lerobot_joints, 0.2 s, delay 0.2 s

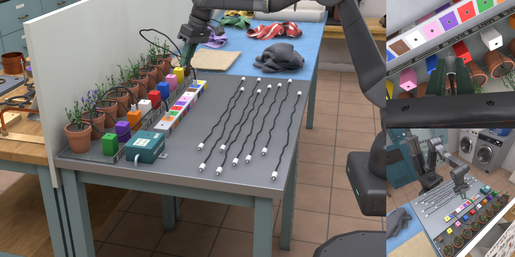R joints 12 39 50 6 71 19, 708 -180 168, 35 3 -94, 49 84 21, 12. Torso joints 281. Base. Camera 535 1300 640, 9 -90 -43, -100 -9 -3
{"j1.pos": 11.9, "j2.pos": 39.1, "j3.pos": 49.5, "j4.pos": 6.1, "j5.pos": 71.5, "j6.pos": 19.3, "grip.pos": 11, "t1.pos": 280.8, "forward.pos": 0.0, "left.pos": 0.0, "turn_left.pos": 0.0}

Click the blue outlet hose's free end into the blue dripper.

{"j1.pos": 15.8, "j2.pos": 41.0, "j3.pos": 52.2, "j4.pos": 4.5, "j5.pos": 55.4, "j6.pos": 3.9, "grip.pos": 0, "t1.pos": 280.8, "forward.pos": 0.0, "left.pos": 0.0, "turn_left.pos": 0.0}
